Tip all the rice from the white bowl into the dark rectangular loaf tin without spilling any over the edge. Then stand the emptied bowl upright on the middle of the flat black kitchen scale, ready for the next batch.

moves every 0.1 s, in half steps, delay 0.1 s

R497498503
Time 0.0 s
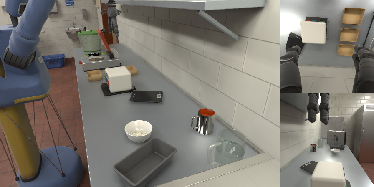C526 R448558637500600500469500595152t500408677i515590678m485590678e401462535

R506506495503498500500
R521520482510494499500
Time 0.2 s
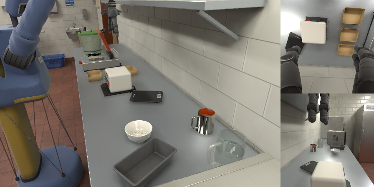C526 R448558637500600500469500595152t500408677i515590678m485590678e401462535

R539538465518490500500
R553550451524486501500
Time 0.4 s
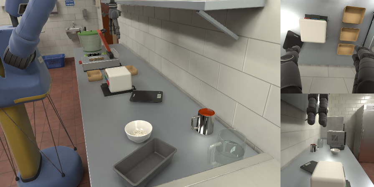C526 R452562635500600505466495594152t500408677i515590678m485590678e403464531

R557554444527488498500e543572377
R556556442527490495500e534576372
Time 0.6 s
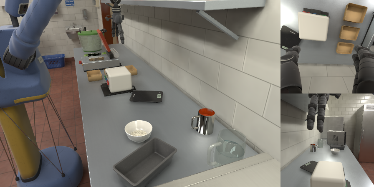C526 R458568629499599514461486591152t500408677i515590678m485590678e408471519

R552556438528494492500e527582370
R550556435526496491500e517586371
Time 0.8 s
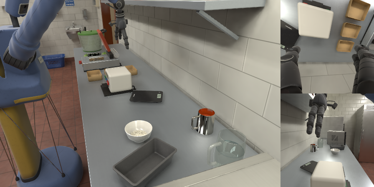C526 R465574622500597524458478588152t500408677i515590678m485590678e412478506

R549552430525500489500e507586374
R546552425522502489500e499586378
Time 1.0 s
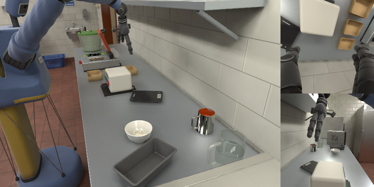C526 R471581615503594534456471585152t500408677i515590678m485590678e414487493

R544550421521504488500e489584384
R540548420518506487500e481584390
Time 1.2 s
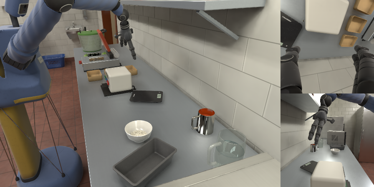C526 R475585609506592539456467583152t500408677i515590678m485590678e414496480

R536546418515508487500e475582396
R531544416514510486500e467578402
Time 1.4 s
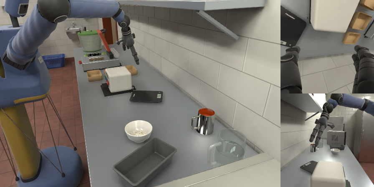C526 R480591600511588545456463582152t500408677i515590678m485590678e411504468

R529542413511512485500e461578404
R523540410510512487500e457582408
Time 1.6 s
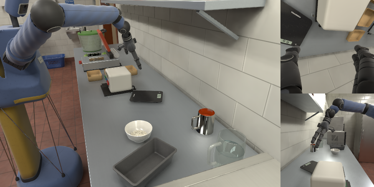C526 R484596591517585550457461581152t500408677i515590678m485590678e408512457

R519538411507514486500e458594413
R517538408507514486500e458620413
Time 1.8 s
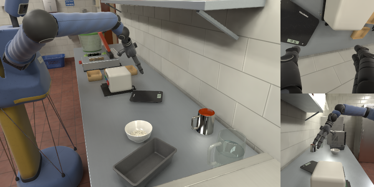C526 R487602578525582552459460582152t500408677i515590678m485590678e403521448

R514534408504514486500e454620421
R510534403501516486500e445612426
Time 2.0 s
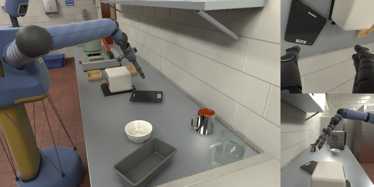C526 R490606568531579553462460583152t500408677i515590678m485590678e399533438

R506530404500516487500
R503528404498516488500
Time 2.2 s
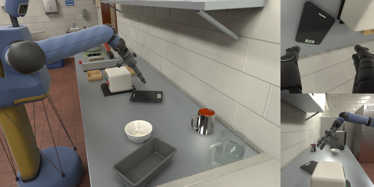C526 R491610557539577551464461585152t500408677i515590678m485590678e393545430

R498526405497516487500
R494524403497516487500
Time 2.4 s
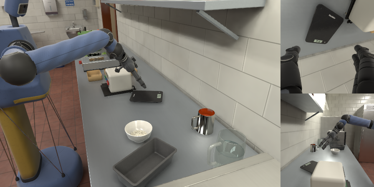C526 R491613546545575548468463587152t500408677i515590678m485590678e386553424

R490522401495516488500
R489520402494516490500
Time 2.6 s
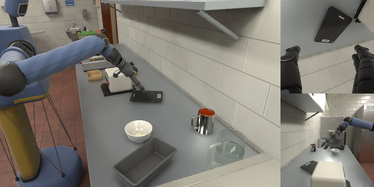C526 R491615538550574546470465589152t500408677i515590678m485590678e378561419

R486518402492516491500
R481516403492516491500
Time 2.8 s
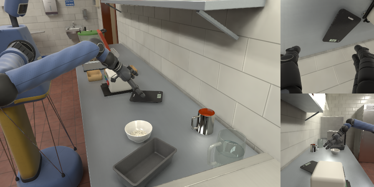C526 R490619524556572540475468592152t500408677i515590678m485590678e370569414

R477512404491516489500e423574476
R474510404489516491500e426576481
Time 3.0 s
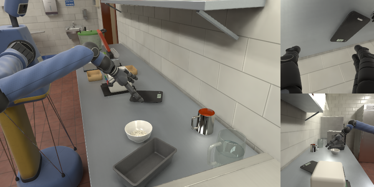C526 R489620516560572536479471593152t500408677i515590678m485590678e361575411

R472508401488518492500e426574484
R467508402488518492500e429570490
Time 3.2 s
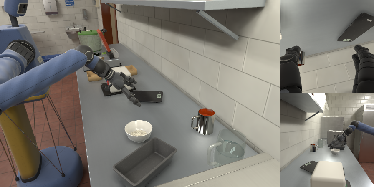C526 R486621505564570530483475595152t500408677i515590678m485590678e354583409

R466502406487516490500e431562495
R464500407485516492500e431558495
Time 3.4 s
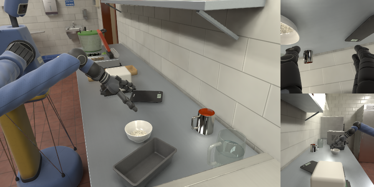C526 R483623494568569523488479597152t500408677i515590678m485590678e346591408

R461496407486516493500e431552498
R458494410485516494500e436550502
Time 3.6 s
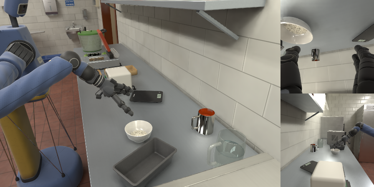C526 R478623481572568514494486599152t500408677i515590678m485590678e338598407

R459490414485516494500e439544502
R459490420485516494500e443540504
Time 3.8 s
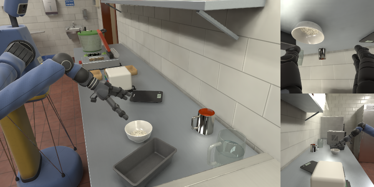C526 R474623471574567507499491600152t500408677i515590678m485590678e331603407

R463488434486512496500e449522501
R470488452489510496500e453496497
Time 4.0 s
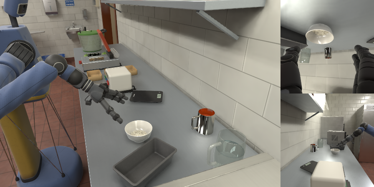C526 R469622462576565499505496600152t500408677i515590678m485590678e325608408

R480490470493506498500e465488496
R491494489
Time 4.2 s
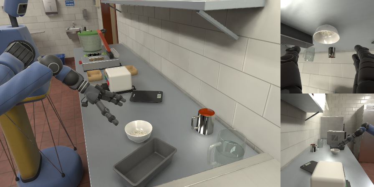C526 R467621458576564496507498600152t500408677i515590678m485590678e320607408

hold
hold
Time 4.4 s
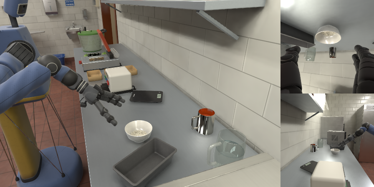C526 R466621456576564494508500600152t500408677i515590678m485590678e318607407

hold
hold
R497494503
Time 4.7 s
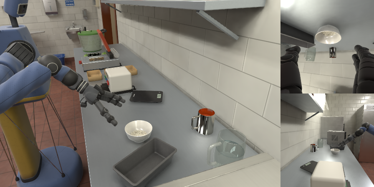C526 R466621456576564494508500600152t500408677i515590678m485590678e318606407

R495492504
hold
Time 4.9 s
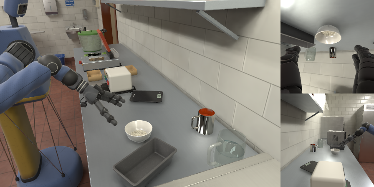C526 R466621456576564494508500600152t500408677i515590678m485590678e318606407

hold
hold
R508520501e485482497
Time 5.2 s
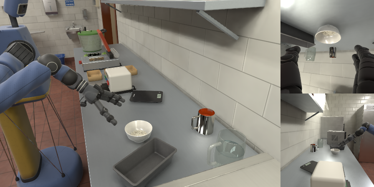C526 R466620456576564494508500600152t500408677i515590678m485590678e318606407

R520544502e479476494
R528556500e489494499
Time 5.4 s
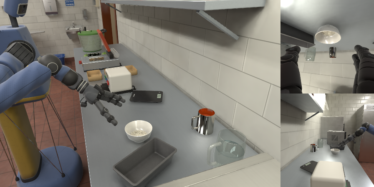C526 R467622456576565494508500600152t500408677i515590678m485590678e317604407

R534560497e496506501
R540558498e507504502
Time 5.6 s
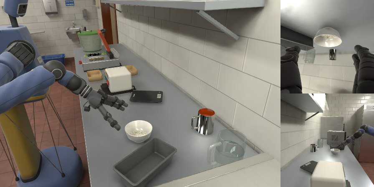C526 R470629456576565494508500600152t500408677i515590678m485590678e317602406

R541554497e515500503
R543546498e516500500
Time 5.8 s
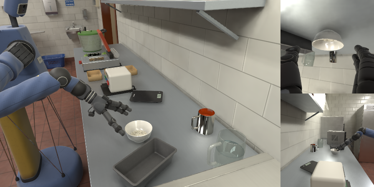C526 R474634456576565494508500600152t500408677i515590678m485590678e319602406

R543540498499500498500e520496499
R540530498e523494499
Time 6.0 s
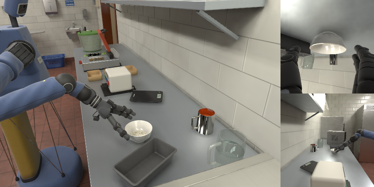C526 R480641455576565494508500600152t500408677i515590678m485590678e321601406

R537524498e523492499
R528516500e518494500
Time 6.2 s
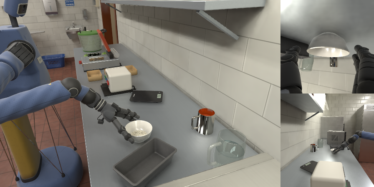C526 R484645455576565494508500600152t500408677i515590678m485590678e325600406

R520508499
R508500501
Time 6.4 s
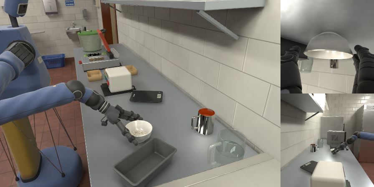C526 R488648454576565494508500600152t500408677i515590678m485590678e327599406

hold
hold
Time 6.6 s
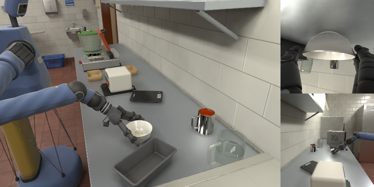C526 R490648454576565494508500600152t500408677i515590678m485590678e328598406

R498496501t500505500i500495500m500495500
hold
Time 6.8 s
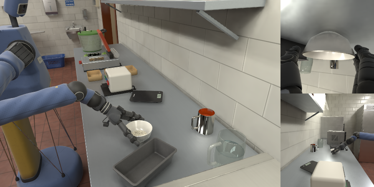C526 R490648454576564494508500600152t500408677i515590678m485590678e328598406

Rt500504500i500496500m500496500
Rt500504500i500496500m500496500
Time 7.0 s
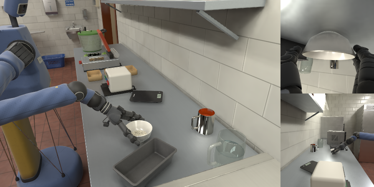C526 R490648454576564494508500600150t500413677i515585678m485585678e329598406

Rt500504500i500496500m500496500
Ri500496500m500496500
Rt500503499i500496499m500496499
Rt500503500i500496500m500496500
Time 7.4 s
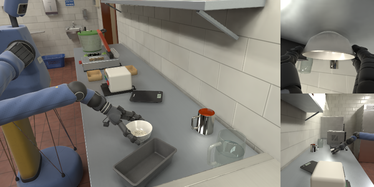C526 R490648454576564494508500600139t500418677i515579678m485579678e328598406

Rt500503500i500496500m500496500
Rt500503500i500495500m500495500
Rt500503500
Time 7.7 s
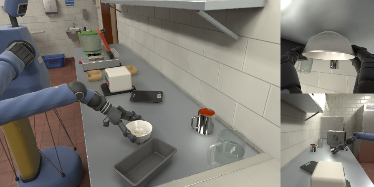C526 R490648454576564494508500600134t500420677i515577678m485577678e328598406

Rt500503500i500496500m500501500
Rt500503500i500496500
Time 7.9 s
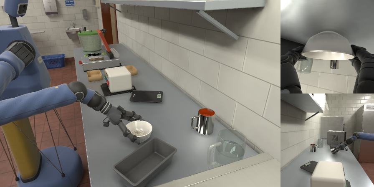C526 R490648454576564494508500600129t500423677i515573678m485575678e328598406

Rt500503500i500495500
Rt500503500i500495500
Rt500503500i500495500
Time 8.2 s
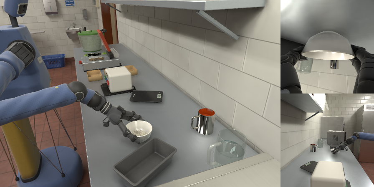C526 R490648454576564494508500600126t500425677i515570678m485577678e328598406

Rt500503500i500495500
Rt500503500i500499500
Ri500497500m500497500
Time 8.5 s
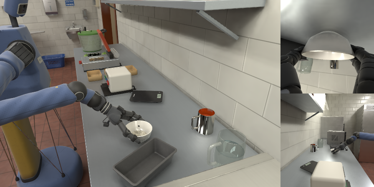C526 R490648454576564494508500600122t500428677i515567678m485577678e328598406

Rt500511502i500490501m500490502
Rt500519502i500483501m500483503
Rt500521501i500481500m500483502
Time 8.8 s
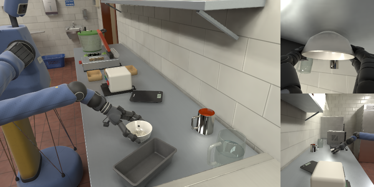C526 R490648454576564494508500600119t500429677i515567678m485575678e328598406

Rt500521500i500479500m500482501
Ri500478500
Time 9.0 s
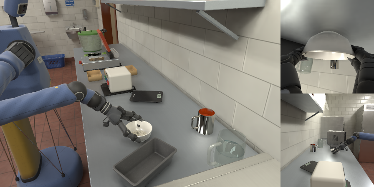C526 R490648454576564494508500600114t500433677i515566678m485574679e328598406

Rt500518501m500481502
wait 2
R497492503
R497484503e497492500
